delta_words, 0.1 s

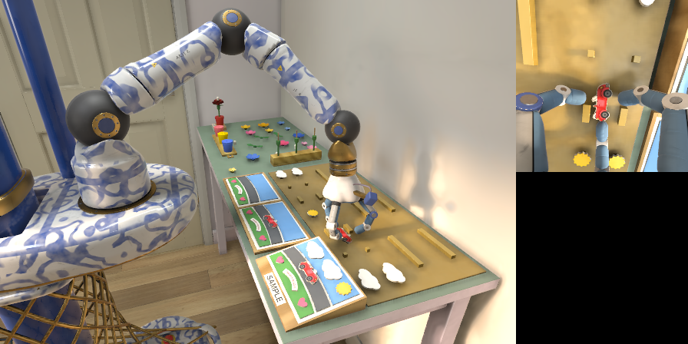R 191 464 604, 6 98 -18, -99 8 11, 49, tips 0 -32 134, 27 16 133, -30 17 134. Base. Camera 470, -1 44 90, 100 3 0

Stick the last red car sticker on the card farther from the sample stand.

R right 1 down 1 near 4 tipnear 1 close 18t500500500i500500500m528486483 B500500500
